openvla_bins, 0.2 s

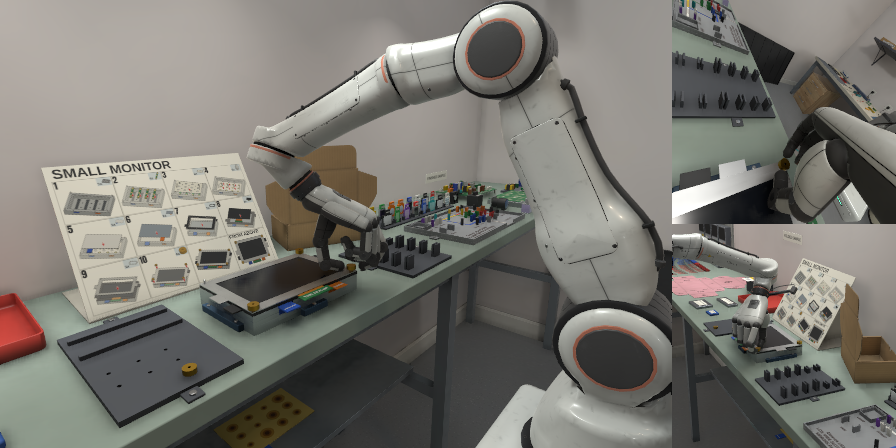R 33 99 818, 6 97 25, 100 -6 2, 13, tips 25 42 154, 24 91 157, 9 62 105, -14 58 94, -30 56 84. Base. Camera 339, -2 -97 -25

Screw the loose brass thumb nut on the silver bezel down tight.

129 127 128 126 50 107 27 128 128 128 128 128 128 128 128 128 128 128 128 128 128 128 128 128 128
